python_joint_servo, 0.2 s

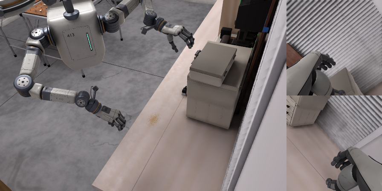R joints 70 25 -97 91 59 -31 15, 453 69 297, 8 12 -99, 47 87 14, 36, tips 15 21 125, 21 72 125, 4 72 125, -13 73 122, -28 75 109. L joints 71 132 -73 142 30 -50 83, 322 476 556, 42 34 -84, -66 -52 -54, 71, tips 15 -4 124, 21 -90 125, 4 -90 125, -13 -90 122, -28 -92 108. Torso joints 938. Camera 1235 44 1207, -71 16 -69, 30 95 -9
right.servo_j([1.217, 0.429, -1.690, 1.580, 1.035, -0.546, 0.260])
right.gripper.move(0.036)
right.move_thumb(0.015, 0.021, 0.125)
right.move_index(0.021, 0.072, 0.125)
right.move_middle(0.004, 0.072, 0.125)
right.move_ring(-0.013, 0.073, 0.122)
right.move_little(-0.028, 0.075, 0.109)
left.servo_j([1.247, 2.295, -1.273, 2.478, 0.522, -0.880, 1.443])
left.gripper.move(0.071)
left.move_thumb(0.015, -0.004, 0.124)
left.move_index(0.021, -0.090, 0.125)
left.move_middle(0.004, -0.090, 0.125)
left.move_ring(-0.013, -0.090, 0.122)
left.move_little(-0.028, -0.092, 0.108)
torso.move(0.938)

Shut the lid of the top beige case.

right.servo_j([1.218, 0.430, -1.690, 1.583, 1.035, -0.548, 0.262])
right.gripper.move(0.035)
right.move_thumb(0.014, 0.021, 0.125)
right.move_middle(0.004, 0.073, 0.125)
right.move_little(-0.027, 0.075, 0.109)
left.servo_j([1.227, 2.288, -1.188, 2.468, 0.657, -0.903, 1.384])
left.move_little(-0.028, -0.091, 0.108)
